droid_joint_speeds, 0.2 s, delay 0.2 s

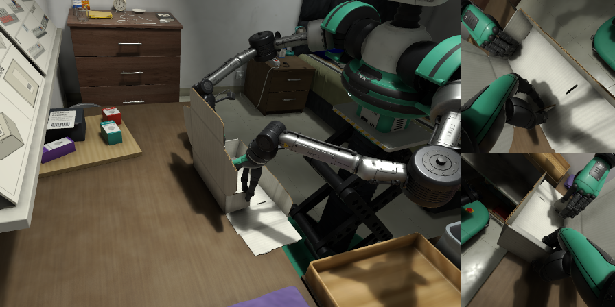R joints 68 42 -81 76 111 -61 -76, 501 -140 788, -1 1 -100, -10 99 1, 3, tips 15 41 122, 21 59 125, 4 60 122, -12 61 120, -27 76 109. L joints 66 40 -75 94 74 -65 -39, 491 98 817, 12 28 -95, -7 96 27, 34, tips 15 -30 125, 19 -49 121, 3 -109 124, -13 -107 121, -28 -105 102. Torso joints 262. Base. Camera 823 692 1402, -34 -75 -56, -93 34 11

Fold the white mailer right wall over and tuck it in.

[-0.01, -0.02, 0.00, -0.02, 0.00, 0.00, -0.01, 1.00, 0.000, 0.006, -0.003, 0.000, 0.000, 0.000, 0.000, 0.000, 0.000, 0.000, -0.006, 0.001, 0.000, -0.005, 0.000, -0.09, -0.08, -0.11, 0.54, -0.81, 0.36, 1.60, 0.28, 0.000, 0.000, 0.000, 0.002, -0.020, 0.003, 0.000, 0.000, 0.000, 0.000, 0.000, 0.000, 0.000, 0.000, 0.000, 0.006, 0.000, 0.000, 0.00]
